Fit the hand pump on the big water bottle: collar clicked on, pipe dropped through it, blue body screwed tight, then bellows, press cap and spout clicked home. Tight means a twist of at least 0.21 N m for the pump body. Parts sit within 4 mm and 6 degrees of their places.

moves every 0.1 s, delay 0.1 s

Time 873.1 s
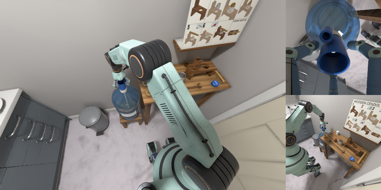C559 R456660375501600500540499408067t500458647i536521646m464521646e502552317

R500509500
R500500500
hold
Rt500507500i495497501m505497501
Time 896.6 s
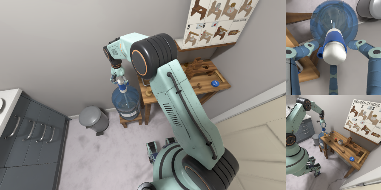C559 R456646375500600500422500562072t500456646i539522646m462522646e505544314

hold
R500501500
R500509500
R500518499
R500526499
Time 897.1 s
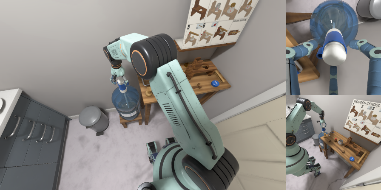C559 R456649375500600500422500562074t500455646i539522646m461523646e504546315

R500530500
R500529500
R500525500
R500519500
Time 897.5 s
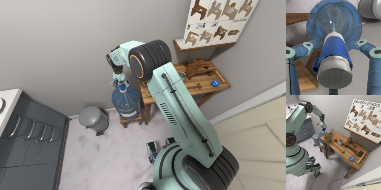C559 R456661374500600500422500562074t500455646i539522646m461523646e502552317

R500515500
R500512500
R500511500
R500510500
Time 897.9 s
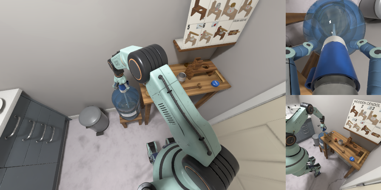C559 R456667374500600500422500562074t500455646i539522646m461523646e501555319

R501512500
R501516500
R501518499
R501519499
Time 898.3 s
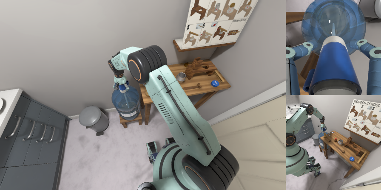C559 R456668376499600501422499562074t500455646i539522646m461523646e501556320

R501518499
R501514499
R501509499
R501502499
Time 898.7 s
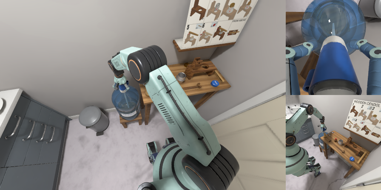C559 R456668375499600501422499562074t500455646i539522646m461523646e501555319

R501497499
R501496500
hold
R500499500
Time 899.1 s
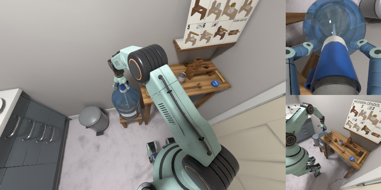C559 R457666375500600500422500562074t500455646i539522646m461523646e501554318

hold
hold
R500495500
R500488500
R500478500
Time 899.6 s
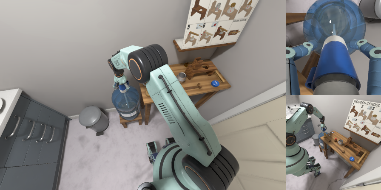C559 R457665375500600500422500562074t500455646i539522646m461523646e502553318

R500469500
R500464499
R500463499
R505463500501503500500
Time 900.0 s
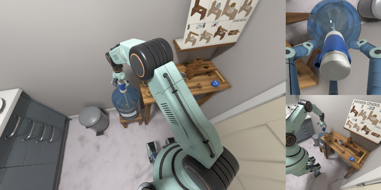C559 R457651374500600500422500562074t500455646i539522646m461523646e504545314

R511467501503506502500t500501500i499499500m501499500
R521476501506511505500t500504500i494497500m506497500
R530483501509515508500t500500501i499500500m501500500
R535490501512518511500
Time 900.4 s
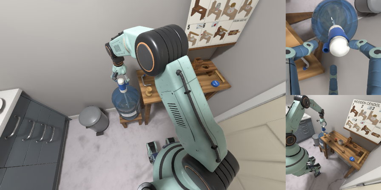C559 R463638375495600507430491571068t500457646i536521646m464521646e514531308

R538495500513520513500t500499500
R544496500512523513500
R550496500511526513500
R555496501506528510500
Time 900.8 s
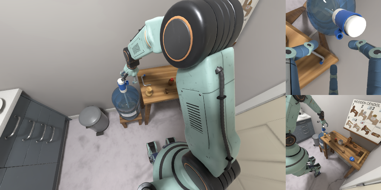C559 R481635376482594530461465585071t500456646i538522646m463522646e527518299

R559497502501531508500
R560498503499532507500
R560499503497532507500
R561499503497533507500
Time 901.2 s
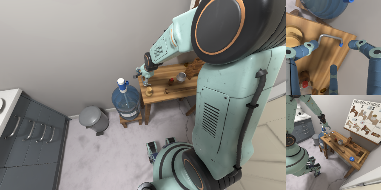C559 R507634377486591540508461592071t500456646i538522646m463522646e536514296

R562500503497534507500
R561500503498534507500
R561501503499533506500
R561502503499533506500
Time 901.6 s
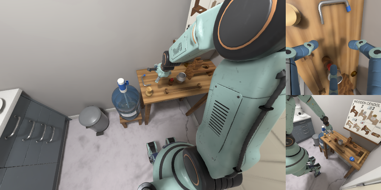C559 R534634379495591541557469576071t500456646i538522646m463522646e544512295

R561502503500534507500
R562502504501534507500
R562503504501534507500
R562504503502534507500
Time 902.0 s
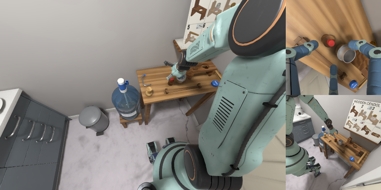C559 R561635380506591541590477538071t500456646i538522646m463522646e551513297

R562504503503533507500
R561504504503532506500
R561505503503532506500
R561507503504532507500
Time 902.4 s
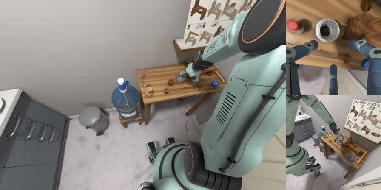C559 R588636382515591539599488489071t500456646i538522646m463522646e560517301

R561507504505532507500
R561508504505531506500
R560510504503530507500
R556511504499528509500
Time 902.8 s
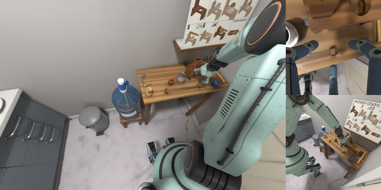C559 R615640383523591536583501444071t500456646i538522646m463522646e571523307

R551511504495526511500
R543511505492522512500
R536510505489518513500
R531511503488515513500
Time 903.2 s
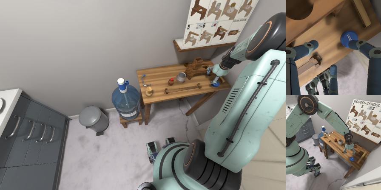C559 R636645384516597520556507418071t500456646i538522646m463522646e585537315

R527513502489514511500
R522516502492512509500
R517520501494510507500
R510518500496507504500
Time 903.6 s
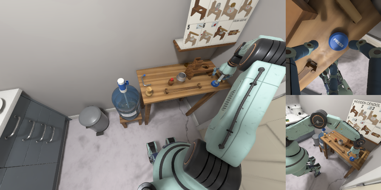C559 R647651384502600503538502407071t500456646i538522646m463522646e596556320

R505513500498504501500
R502506500
hold
hold
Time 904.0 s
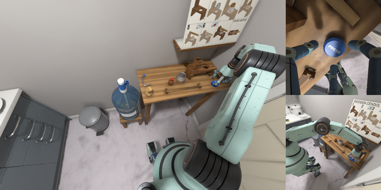C559 R649656384500600500532500405071t500456646i538522646m463522646e598560321

hold
R500502500
R500505500
R500506500
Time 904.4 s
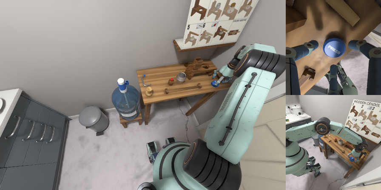C559 R649657384500600500533500405071t500456646i538522646m463522646e598561322

R500505500
R500505500
R500506500
R500506500
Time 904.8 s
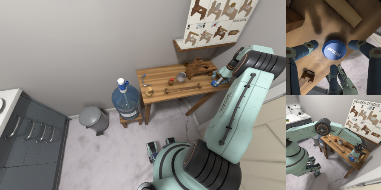C559 R649659384500600500533500405071t500456646i538522646m463522646e598562322

R500506500
R500506500
R500506500
R501505500501500500500
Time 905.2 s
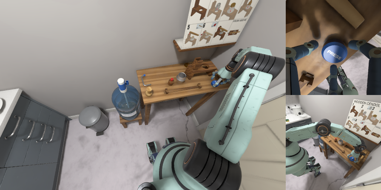C559 R649662384500600500533500405071t500456646i538522646m463522646e599563322

R500505500
R500505500
R500504500
hold
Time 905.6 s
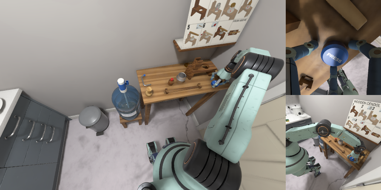C559 R649664384500600501533500405071t500456646i538522646m463522646e599564322

Rt500502500i498499500m501499500
Rt500512500i490494500m510494500
hold
Rt500511500i490494500m510494500
Rt500501499i497498499m502498499
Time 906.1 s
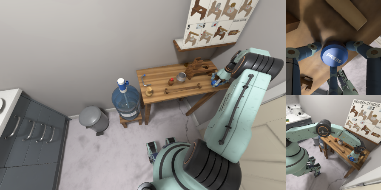C559 R649664384500600501533500405055t500466647i531518647m469518646e599564323

Rt500509496i486492495m513492495
Rt500517493i476486490m523487490
Rt500520492i474486488m526486488
Rt500519493
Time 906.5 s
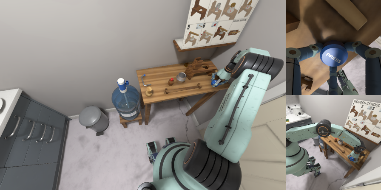C559 R649664384500600501533500405051t500468645i530517646m470517646e599564323

hold
hold
R500494500
R498486500501500499500
R494476500503499497500
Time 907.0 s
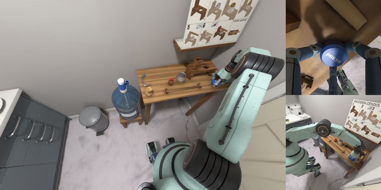C559 R648661384501600501533501405051t500468645i530517646m470517646e598562322

R489471500505498495500
R482473499509497492500
R477477498512496489500
R471481497513494487500
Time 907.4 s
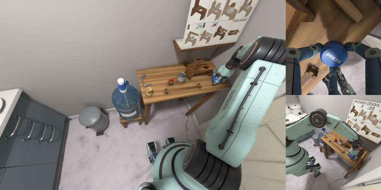C559 R642650384512598515537509408051t500468645i530517646m470517646e588542317

R466484497513493487500m526488489
R458484496511492490500
R451484495509490493500
R445485496505488495500
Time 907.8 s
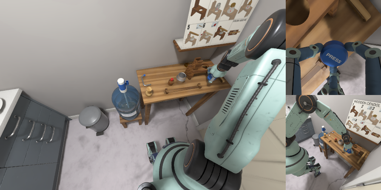C559 R624642383524591534551518416051t500468645i530517646m470517646e574526309

R441486496501487498500
R438487497499486500500
R437489497498485500500
R438491497498485501500
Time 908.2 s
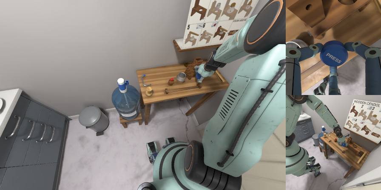C559 R594636382518590539570516430051t500468645i530517646m470517646e561517302

R437492497498485501500
R437493497498484501500
R437494497499483501500
R436495498499483501500
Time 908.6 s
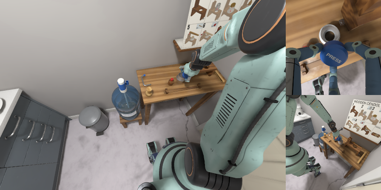C559 R569633380510591541583516446051t500468645i530517646m470517646e552513296

R437496498499483501500
R437497497499483501500
R436497498499483501500
R436497498500483501500
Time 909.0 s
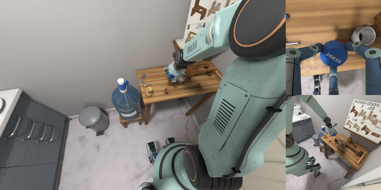C559 R541631379499591541594515469051t500468645i530517646m470517646e545511293

R436498498500483501500
R436499498500483500500
R436500498500482500500
R435500498500483501500
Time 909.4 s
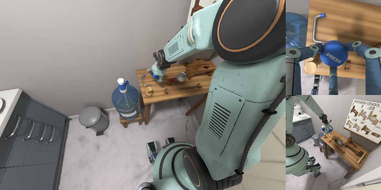C559 R513631377489591540599514494051t500468645i530517646m470517646e538512293

R436501498500484501500
R436502499498484500500
R437503499495485498500
R441504500491486495500
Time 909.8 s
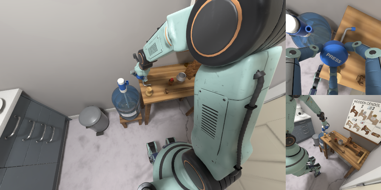C559 R485631376482592534598513517051t500468645i530517646m470517646e528516297

R446504500487487492500
R453504501484489490500
R460505501484491489500
R466509499487493491500
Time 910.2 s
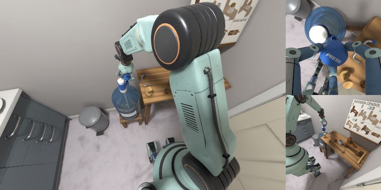C559 R465633376492599510595504531051t500468645i530517646m470517646e514529307

R471512498490494493500
R481512499494496496500
R491510500498498498500
R497506499
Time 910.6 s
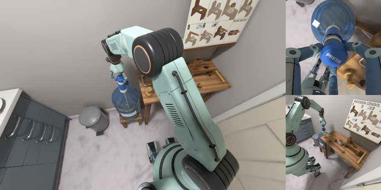C559 R456638375500600500593500537051t500468645i530517646m470517646e506541312

hold
R500500500
hold
Rt500515495i476489490m524490490
R500502500t500512496i480491492m521492492
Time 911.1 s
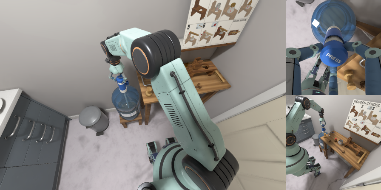C559 R456639374500600500593500537051t500468645i530517646m470517646e506541312

R500505501t500510497i483492494m518493494
R500506501t500508498i484493495m516494495
R500506500t500507499i486494496m514495496
R500506499i486495496m513495496
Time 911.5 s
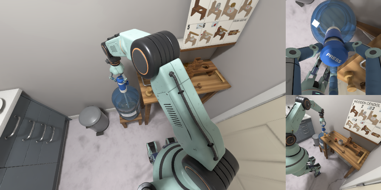C559 R456641375500600500593500537052t500467646i530517646m471518646e505542313

R500506500t500506498i487496496m512496496
R500506500t500506498i488496496
R500499500i488496497m511496497
hold
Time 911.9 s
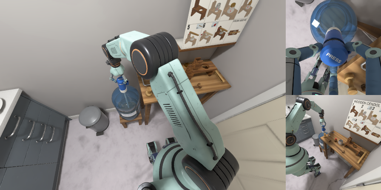C559 R456642375500600500593500537053t500467646i531517646m470518646e505542313

hold
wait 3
R501500500
R501503500
R500505500t500505499i488496497m510496497
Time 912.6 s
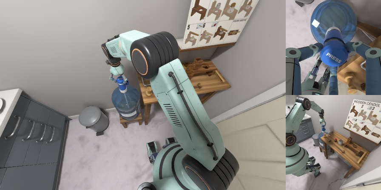C559 R456642375500600501593500537053t500467646i531518646m470518646e505542313

R500506500
R501506500
R501506500
R500500500
